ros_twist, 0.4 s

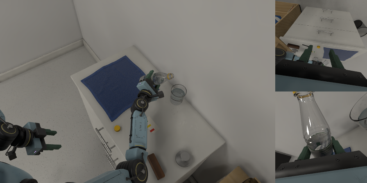R 691 -422 121, 97 -23 -12, -25 -67 -70, 58. L 264 -71 173, 34 -44 -83, 79 61 0, 55. Camera 10 -444 1006, 54 9 -83, 18 -98 1

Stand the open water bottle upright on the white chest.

right_twist: {linear: {x: -0.084, y: -0.017, z: 0.023}, angular: {x: -0.85, y: 0.31, z: -0.01}}
right_gripper: {position: 0.055}
left_twist: {linear: {x: 0.000, y: 0.000, z: 0.000}, angular: {x: 0.00, y: 0.00, z: 0.00}}
left_gripper: {position: 0.055}
